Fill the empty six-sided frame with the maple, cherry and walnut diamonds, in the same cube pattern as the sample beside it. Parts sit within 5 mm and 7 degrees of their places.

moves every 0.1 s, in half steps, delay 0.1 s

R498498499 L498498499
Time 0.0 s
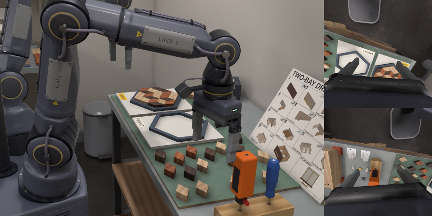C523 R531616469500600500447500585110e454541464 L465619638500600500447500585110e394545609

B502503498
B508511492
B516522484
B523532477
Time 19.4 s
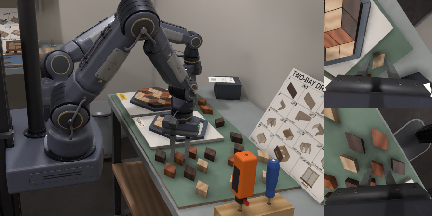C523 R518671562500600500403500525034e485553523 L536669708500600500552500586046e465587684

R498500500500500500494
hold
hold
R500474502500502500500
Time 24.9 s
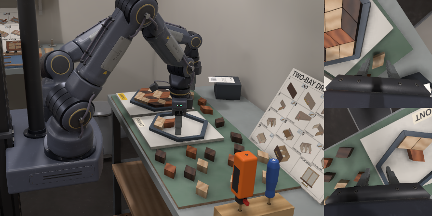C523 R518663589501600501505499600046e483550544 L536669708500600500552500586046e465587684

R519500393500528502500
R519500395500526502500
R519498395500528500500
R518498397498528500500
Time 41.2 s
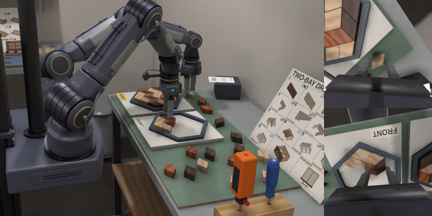C523 R511663628500600500478500598046e487560569 L536669709500600500552500586046e465587684

R542496424500534500500
R543500422500534500500
R540500424500534500500
R541498422500534500500e510494455
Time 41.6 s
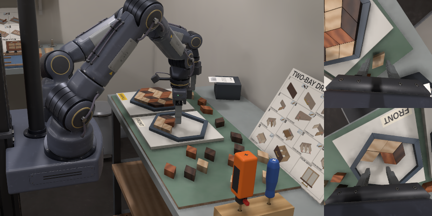C523 R520663612500600500504500600046e487556560 L536669708500600500552500586046e465587684

R541498422500534500500
R542498424500534500500
R542498424500534500500
R540500424500534500500
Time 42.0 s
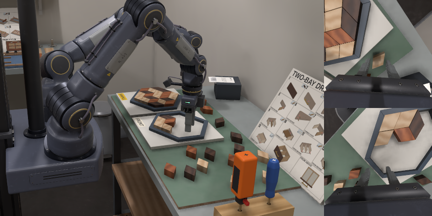C523 R529663596500600500530500595046e488555551 L536669708500600500552500586046e465587684

R540500424500532500500
R540500424500532500500
R539504429500534500500
R535512437498534500500
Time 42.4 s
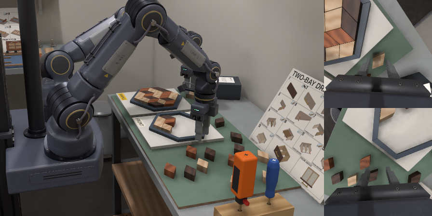C523 R539663579500600501553500585046e489554544 L536669708500600500552500586046e465587684

R525526453498530500500
R513536472500522500500
R506524483500514498500
R501506496
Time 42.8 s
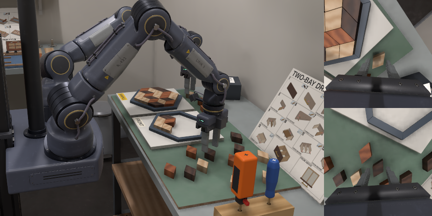C523 R544669570499600500569500572046e492557542 L536669708500600500552500586046e465587684

hold
hold
R498508500500500500494
R498514500
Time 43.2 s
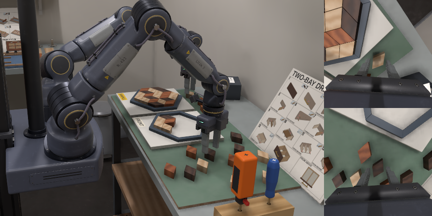C523 R544669570500600500570500572046e493557542 L536669708500600500552500586046e465587684

R498510500498500500494
hold
R498500500500500500500
R499498498500500500494
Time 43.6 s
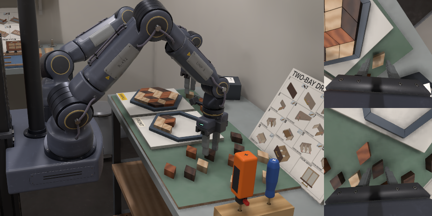C523 R544672570500600500570500572040e494558543 L536669708500600500552500586046e465587684

hold
R498498500500500500494
hold
hold
R498498500500500500494
